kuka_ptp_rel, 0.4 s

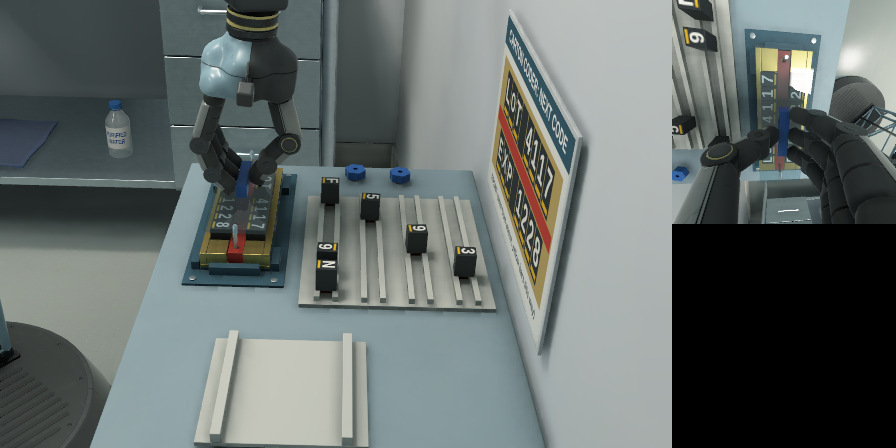R joints -59 56 -50 111 -124 -48 -62, 617 207 85, -7 -5 -100, -78 -62 9, 9, tips 0 -18 175, 30 15 178, 0 15 178, -30 15 178. Torso joints 629. Base. Camera 1296 -446 572, -54 66 -52, 77 64 2

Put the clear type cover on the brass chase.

PTP_REL {A1 0.30, A2 0.76, A3 0.50, A4 -0.09, A5 0.87, A6 0.47, A7 -0.54}
GRIP(0.0)
